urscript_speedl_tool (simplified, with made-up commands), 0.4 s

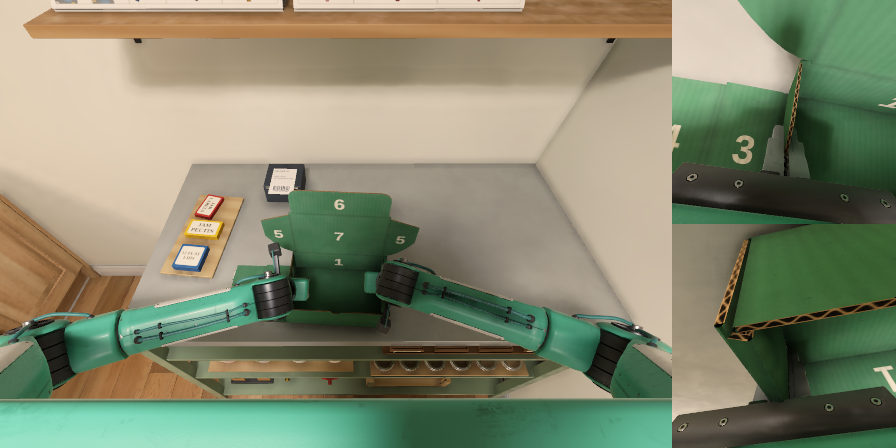R 125 717 371, 3 89 46, -100 0 6, 9. L -116 716 373, 3 82 58, 100 0 -5, 2. Base. Head 0 52. Camera 1594, 0 78 62, 100 0 0

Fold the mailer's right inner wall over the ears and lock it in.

right: speedl(in_tool([0.009, 0.000, 0.018, 0.00, 0.00, 0.00]), a=5)
right: rq_move(235)
left: speedl(in_tool([0.000, 0.000, -0.001, 0.00, 0.00, 0.00]), a=5)
left: rq_move(255)
set_base([0.000, 0.000, 0.000])
set_head([0.00, 0.00])
